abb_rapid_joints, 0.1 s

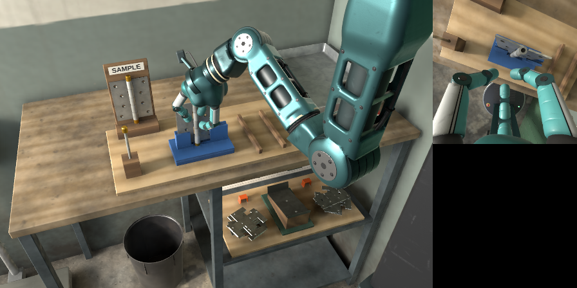R joints 0 -5 124 36 -80 114, 443 62 165, 37 -1 -93, -39 -91 -14, 24, tips 0 -21 152, 17 10 152, -18 10 152. Torso joints 834. Base. Camera -194 428 698, 64 -42 -64, -56 -83 -2
MoveAbsJ [-0.1,-5.2,123.7,35.8,-80.0,113.6], vmax, fine, tool0;
g_MoveTo 24.1;
Set_thumb [0.0,-21.1,151.8];
Set_index [16.8,9.7,151.6];
Set_middle [-17.7,10.2,151.5];
Set_torso [833.7];
Set_base [0.0,0.0,0.0];

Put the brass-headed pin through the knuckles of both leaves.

MoveAbsJ [-10.2,0.5,122.0,26.4,-79.3,132.7], vmax, fine, tool0;
g_MoveTo 28.6;
Set_thumb [0.0,-22.7,152.5];
Set_index [19.7,11.9,152.7];
Set_middle [-19.9,11.1,152.6];
